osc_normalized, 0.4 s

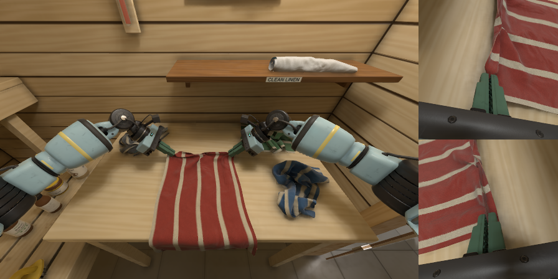R 602 -93 842, 0 67 -74, 100 0 0, 3. L 603 154 843, 0 -67 -74, -100 1 0, 2. Base. Head 0 42. Camera 215 0 1263, 74 0 -67, 0 -100 0

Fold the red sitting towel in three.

[0.000, 0.000, 0.000, 0.000, 0.000, 0.000, 1.00, 0.000, 0.000, 0.000, 0.000, 0.000, 0.000, 0.97, 0.000, 0.000, 0.000, 0.000, 0.000]
